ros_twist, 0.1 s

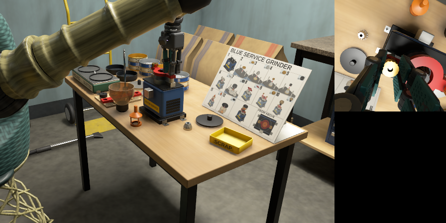R 732 -156 223, 0 -1 -100, 4 100 -1, 23. Base. Camera -153 -1059 611, 63 66 -41, 73 -68 2

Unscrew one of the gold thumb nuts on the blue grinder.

twist: {linear: {x: 0.000, y: 0.000, z: 0.000}, angular: {x: 0.00, y: 0.01, z: 1.95}}
gripper: {position: 0.020}
cmd_vel: {linear: {x: 0.000, y: 0.000}, angular: {z: 0.00}}
